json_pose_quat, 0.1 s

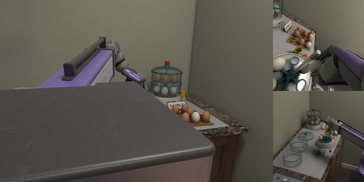R 517 -303 169, 1 -1 -100, -38 -92 0, 36, tips 15 18 122, 24 68 123, 7 69 123, -8 29 64, -17 31 57. Base. Camera -322 -40 440, 92 -29 -27, -29 -96 3
{"arm": {"position": [0.517, -0.303, 0.169], "rotation": [0.003, 0.981, -0.195, 0.005], "gripper": 0.036, "thumb": [0.015, 0.018, 0.122], "index": [0.024, 0.068, 0.123], "middle": [0.007, 0.069, 0.123], "ring": [-0.008, 0.029, 0.064], "little": [-0.017, 0.031, 0.057]}, "base": [0.000, 0.000, 0.000]}

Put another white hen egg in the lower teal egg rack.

{"arm": {"position": [0.519, -0.270, 0.146], "rotation": [0.000, 0.961, -0.277, 0.002], "gripper": 0.021, "thumb": [0.015, 0.027, 0.121], "index": [0.024, 0.064, 0.122], "middle": [0.006, 0.064, 0.121], "ring": [-0.008, 0.029, 0.063], "little": [-0.016, 0.030, 0.058]}}
